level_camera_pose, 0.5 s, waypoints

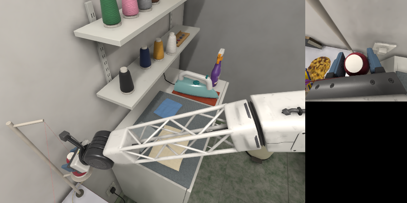R -324 578 296, -80 58 13, 16 0 99, 51. Camera 825, -3 69 72, 100 4 0
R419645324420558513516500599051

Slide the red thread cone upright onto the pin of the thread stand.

R419645324420559513516500599081
